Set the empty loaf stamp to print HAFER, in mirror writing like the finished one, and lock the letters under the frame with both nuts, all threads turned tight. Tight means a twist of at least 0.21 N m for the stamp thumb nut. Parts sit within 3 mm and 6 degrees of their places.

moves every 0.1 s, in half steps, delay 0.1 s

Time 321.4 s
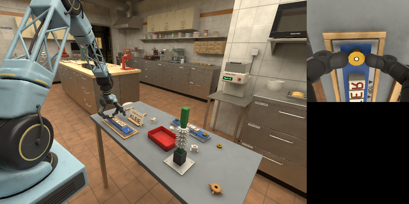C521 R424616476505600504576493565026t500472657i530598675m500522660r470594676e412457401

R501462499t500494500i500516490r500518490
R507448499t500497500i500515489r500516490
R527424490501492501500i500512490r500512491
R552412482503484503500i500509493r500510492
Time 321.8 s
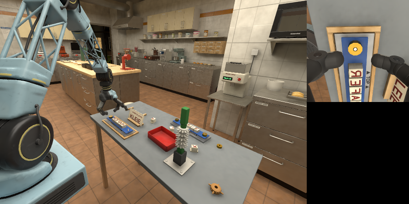C521 R426605475505600505574493567043t500466658i530618662m500532660r470617663e413451393

R578428473504478504500r500507494
R592460467503474506500t500501500i500503498
R600486465503472506500e557490466
R607496460501472504500i500501499e545496477
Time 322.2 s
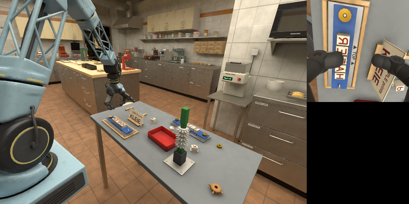C521 R444595469500600508561493579043t500466658i530624657m500532660r470624657e424446382

R610504458501476504500e547500484
R616510458501480504500
R623512453501484504500
R624512449501488501500
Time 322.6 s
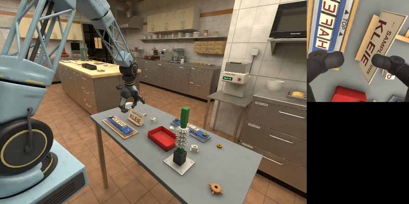C521 R464596461497600509550494587042t500466658i530624657m500532660r470624657e432446380

R623514448500490500500
R622516449
R622516449500496500500
R622516449499498499500
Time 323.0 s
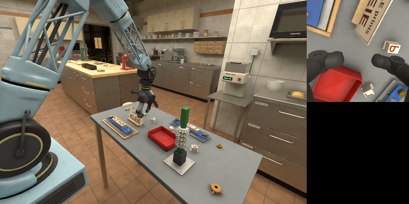C521 R493599450495599509544494590042t500466658i530624657m500532660r470624657e449449376

R622514449499498499500
R622516449499496499500
R623516448500494497500
R620516448499494496500
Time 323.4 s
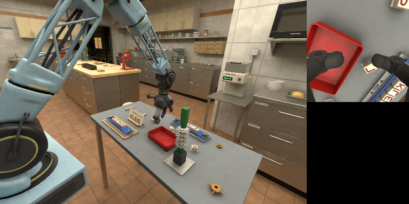C521 R515602440495600508542495591042t500466658i530624657m500532660r470624657e459453374

R622514449499494496500
R622514449497492497500
R623514448499492496500
R623512450499490496500
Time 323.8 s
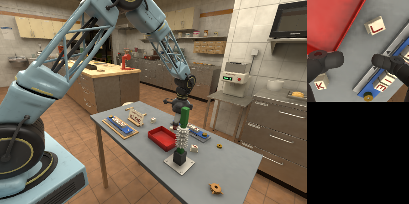C521 R541605430496600507536495593042t500466658i530624657m500532660r470624657e473459371

R622512449499490496500
R623514450499490496500
R622516449499490496500
R620516450500490494500
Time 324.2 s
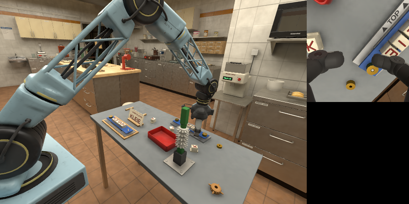C521 R566608419498600506529495595042t500466658i530624657m500532660r470624657e487468368

R616518452500490494500
R606520456499490496500
R588522466499492496500
R558522479
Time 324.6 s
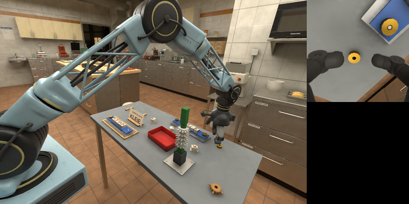C521 R592612409500600505522496598042t500466658i530624657m500532660r470624657e503483363

R530516487500498497500
R510508496
hold
R499500501
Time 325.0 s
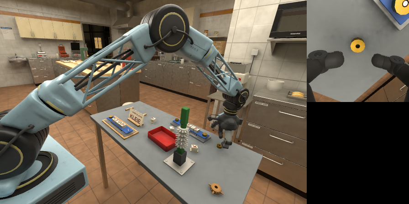C521 R596615407500600505521495598042t500466658i530624657m500532660r470624657e505486362

hold
R499508501t500503500m500498500
R493526507501498499500t500506500m500495500
R492542508
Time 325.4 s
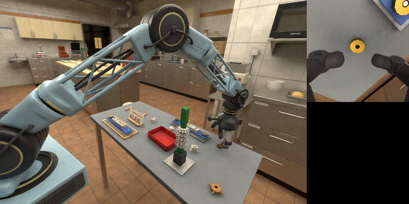C521 R595616407501600505521495598040t500467658i530624657m500531660r470624657e505486363

R494542506m500495500
R499532501t500503500m500495500
R500520500
R500512500t500498500m500496500
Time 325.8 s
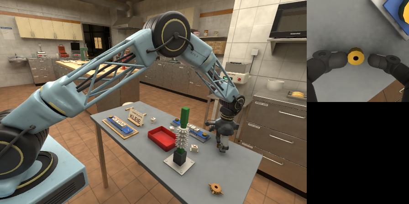C521 R595624408501600505520495598030t500472658i530624657m500525660r470624657e507489364

Rm500496500
Rm500496500
Rt500499501m500499500
R499502499t500502500i500497503m500498499r500497502
Ri500494505m500497499r500493506
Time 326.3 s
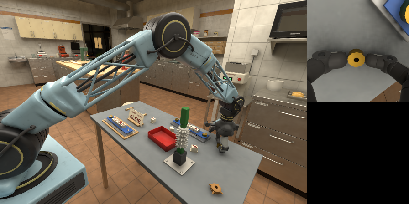C521 R595624409501600505520495598026t500472657i530624657m500521660r470624657e507490364

Rt500504499i500493506m500495498r500492506
Rt500503500i500492506r500492506
Rt500503500i500492506r500492506
R500500500t500503500i500492506r500492505
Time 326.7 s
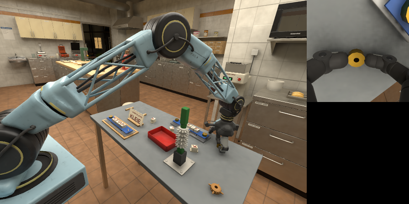C521 R595624408501600505520495598024t500473657i530618662m500520659r470616663e507490364

R500494500i500492505r500492505
R500488500i500492505r500492505
R499484499i500492505r500494504
R497476500i500493504r500494504
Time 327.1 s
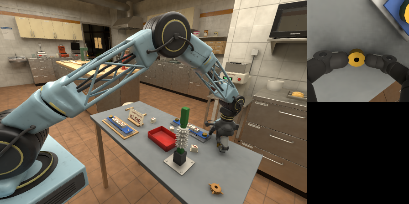C521 R595623408501600505520495598024t500473658i530607670m500520659r470606670e507489364

R493464501500496500500i500494503r500495503
R477450506500488500500
R449436511500472500500
R418434517499458501500
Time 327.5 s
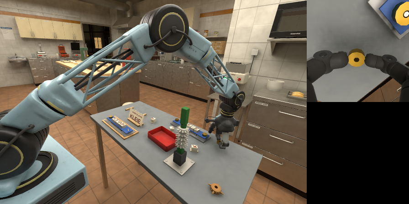C521 R593616409501600505516494599024t500473658i530601673m500520659r470601673e504484363

R397444521499446501500
R385460524499440501500
R383474524499438501500
R380480524500438503500
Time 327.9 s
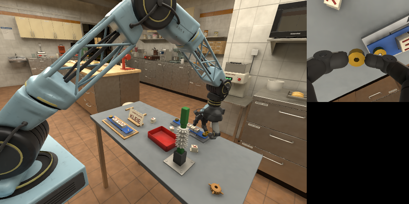C521 R570605413500600505475495597024t500473658i530600673m500520659r470601673e490467358

R381486525500438503500
R381490525500438503500
R380492524501436501500e455462494
R380494524501436501500e456466496
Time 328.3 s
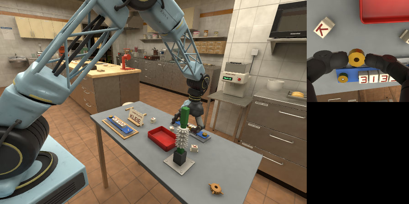C521 R548602418498600504440495580024t500473658i530600673m500520659r470601674e483460355

R380496524499438501500e460472494
R381500525499438501500e465478496
R381502525499438501500
R380502524500438503500
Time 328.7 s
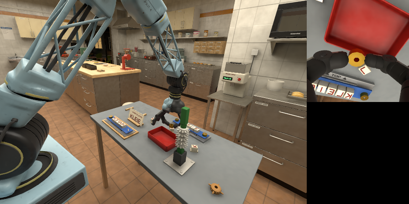C521 R524601423496600502411496545024t500473658i530600673m500520659r470601674e474453354

R381502523500438503500
R384504523501436501500
R383506524500436500500
R381510525499438501500
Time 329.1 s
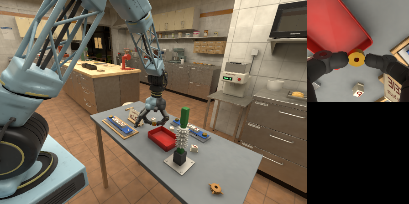C521 R499602428495600501400495501024t500473658i530600673m500520659r470601674e467449355

R381514525499438501500
R388518524500440503500
R398524520501448501500
R419528516501458501500
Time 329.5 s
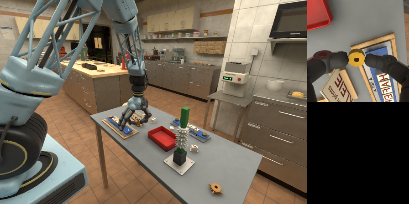C521 R474605433496600498410495457024t500473658i530600673m500520659r470601674e463449359

R449530508500474500500t500504498m500496499
R477526506499488501500
R493514501500496503500
hold
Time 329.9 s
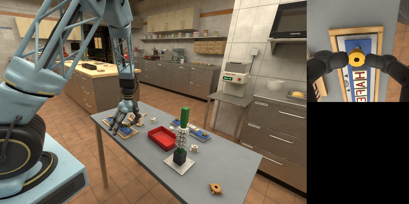C521 R462611435497600497421495439024t500474657i530600673m500521660r470601674e463451365

hold
hold
R499508499
R497516494
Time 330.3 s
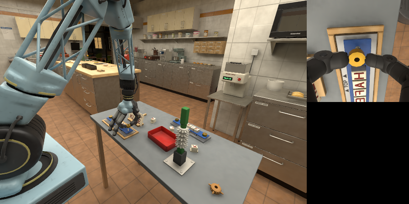C521 R462611435496600497422495438024t500474657i530600673m500521660r470601674e464451365

R499518496
R499514499499500499500
R499510501
R499510501
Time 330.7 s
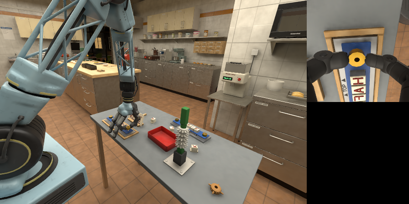C521 R462615434496600497421495438024t500474657i530600673m500521660r470601674e465453367

R501508499
R501508499500504500500
R500504500500520500500
R500502500500538500500
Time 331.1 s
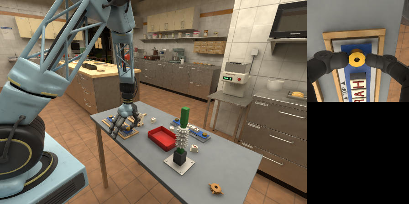C521 R462616434496600496421495439024t500474657i530600673m500521660r470601674e465454369

R500500500501546499500
R500500500500546500500
R499500499500528500500
R500500500500510500500
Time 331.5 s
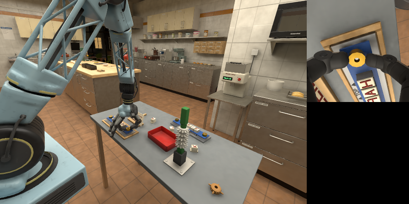C521 R462617434495600498407495465024t500474657i530600673m500521660r470601674e462452370

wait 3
Rt500502500m500497499
Rt500501500m500499500
R500500500501500499500t500499500m500501500
R504500499
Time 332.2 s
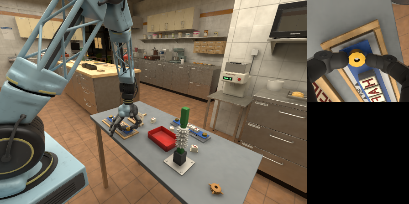C521 R462617435495600498405495469024t500474657i530600673m500521660r470601674e461452370

R527500487t500499500m500501500
R548502480t500499500m500501500
R525500497t500498500m500501499
R492500525m500497498
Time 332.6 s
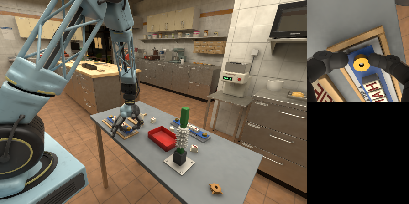C521 R466617432496600498405496469031t500473657i530600673m500527662r470601674e463452368

R482500550t500499500
R493500555m500493497
R467500527m500491497
R435500492m500490496
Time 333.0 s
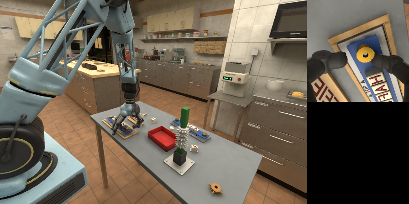C521 R464617439496600499405496469035t500472657i530600673m500530662r470601674e463454372

R456498467i500507496m500498499r500507496
R507498459i500514492m500502501r500515491
R523502443t500502500i500513492m500504502r500515491
R510502431i500510494m500503501
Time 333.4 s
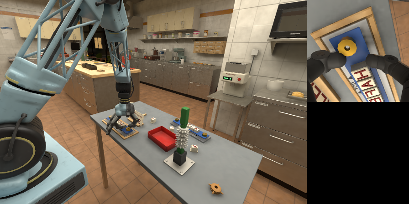C521 R458616437497600499405497468031t500469658i530606670m500523659r470607670e459452372

R528502469t500507498
R561502513t500508498
R544502535i500502498r500501499
R497500540t500501500i500505496r500504496
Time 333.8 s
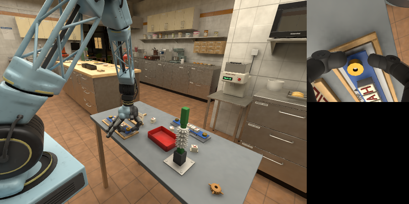C521 R465617430496600499405496469031t500472657i530616664m500526660r470617664e463451367

R480498551r500505496
R490500558t500499500m500495499
R466500528t500499500m500493498
R435500492m500492498
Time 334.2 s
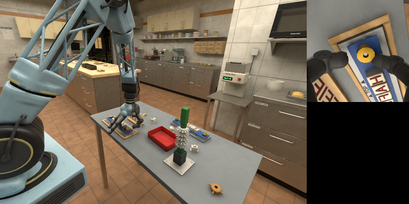C521 R464617439496600499405496469035t500473657i530621660m500531662r470622660e464454372

R456498467i500501499m500498499r500500499
R507500459i500502498r500502498
R521502442i500502498m500501500r500503497
R510502428r500503497
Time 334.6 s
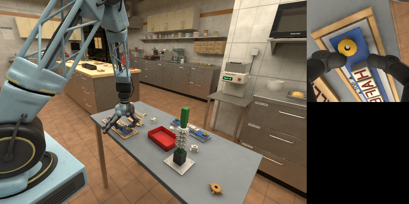C521 R458617438497600499405497468032t500470658i530622660m500525660r470620662e460452372

R528502466t500506498
R561502513t500508498
R542502537t500504499m500501500r500503498
R496500541t500501500i500501499e497508528
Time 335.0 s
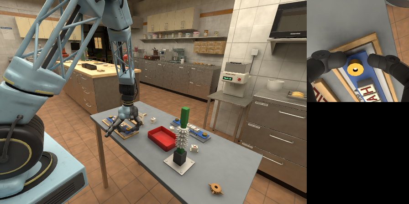C521 R465617430496600499405496469030t500471658i530623658m500525660r470618663e463452367

R482498552r500505496
R492500557m500495499r500504496
R469502525t500499500
R434500490m500492498r500502498
